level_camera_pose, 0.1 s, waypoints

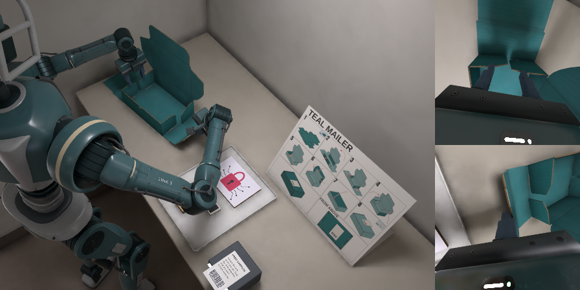R -82 1165 901, -36 86 36, -60 -51 62, 0. L -345 1151 1161, 3 100 4, 77 -5 64, 53. Base. Camera 1234, -1 81 59, 100 2 0
R479791475464586536440449562000 L414788540503600504577495564053 B500500500

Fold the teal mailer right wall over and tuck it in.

R479791476464586536440449562000 L414790540503600503576496564054
